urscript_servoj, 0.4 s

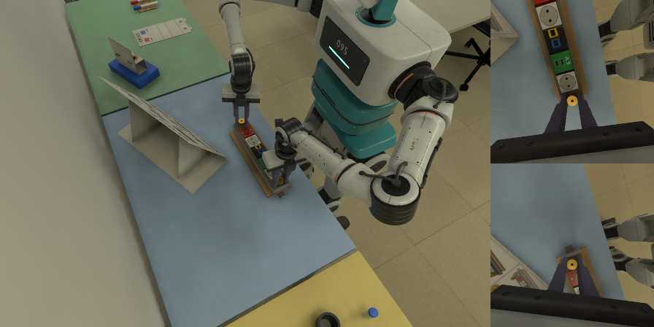R joints 94 39 -110 116 -95 73 13, 384 -149 72, 0 0 -100, -90 44 0, 23. L joints 93 38 -109 119 83 -74 -12, 368 137 71, 0 0 -100, -100 6 0, 24. Torso joints 387. Base. Camera 675 532 947, -22 -48 -85, -91 40 1
servoj([1.6399, 0.6851, -1.9241, 2.0260, -1.6558, 1.2723, 0.2277]) # right
rq_move(209) # right
servoj([1.6145, 0.6700, -1.9028, 2.0732, 1.4542, -1.2867, -0.2167]) # left
rq_move(206) # left
set_torso([0.387])
set_base([0.000, 0.000, 0.0000])

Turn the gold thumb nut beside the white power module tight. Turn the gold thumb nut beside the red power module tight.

servoj([1.6285, 0.6902, -1.8999, 2.0289, -1.6600, 1.2797, 1.1243]) # right
rq_move(255) # right
servoj([1.6500, 0.6598, -1.9280, 2.0718, 1.4753, -1.2747, -1.1064]) # left
rq_move(255) # left
set_torso([0.382])
set_base([0.000, 0.000, 0.0001])
